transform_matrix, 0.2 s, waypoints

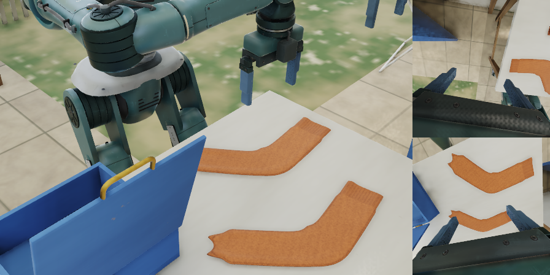R 416 36 244, 0 0 -100, 1 100 0, 109. L 369 473 254, 0 0 -100, 1 -100 0, 108. Base. Camera 996 -594 768, -62 50 -61, 63 78 0
right matrix: -1.000 0.010 0.001 0.416 0.010 1.000 0.000 0.036 -0.001 0.000 -1.000 0.244; gripper: 0.109
left matrix: 1.000 0.006 0.001 0.369 0.006 -1.000 -0.001 0.473 0.001 0.001 -1.000 0.254; gripper: 0.108
base: 0.000 0.000 0.000

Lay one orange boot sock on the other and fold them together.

right matrix: -0.995 0.097 0.007 0.429 0.097 0.995 0.006 0.020 -0.006 0.007 -1.000 0.219; gripper: 0.082
left matrix: 1.000 0.023 -0.004 0.385 0.023 -1.000 -0.007 0.450 -0.004 0.007 -1.000 0.239; gripper: 0.094
